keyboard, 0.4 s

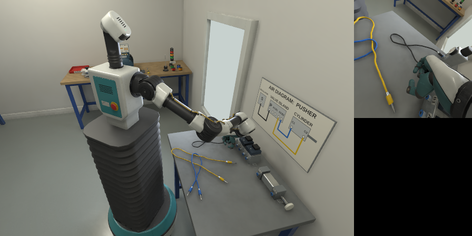R 321 828 906, -12 97 -20, -40 13 91, 10, tips 17 29 106, 17 65 108, 6 43 74, -10 40 66, -21 39 59. Base. Camera 892, 0 55 83, 100 1 0

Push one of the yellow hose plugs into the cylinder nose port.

> a9 f1 s22 q16 j1 x1
